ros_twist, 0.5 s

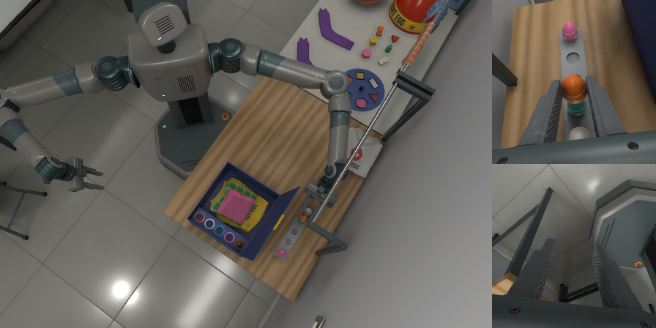R 419 -407 113, 0 34 -94, -100 1 0, 51. L 736 435 108, 51 -49 -70, -69 -72 0, 33. Base. Camera 907 132 1586, -29 7 -95, 18 98 1

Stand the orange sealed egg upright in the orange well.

right_twist: {linear: {x: 0.000, y: 0.001, z: 0.000}, angular: {x: 0.00, y: 0.00, z: 0.00}}
right_gripper: {position: 0.051}
left_twist: {linear: {x: -0.165, y: 0.002, z: 0.081}, angular: {x: 0.00, y: 0.00, z: 0.00}}
left_gripper: {position: 0.030}
cmd_vel: {linear: {x: 0.000, y: 0.000}, angular: {z: 0.000}}
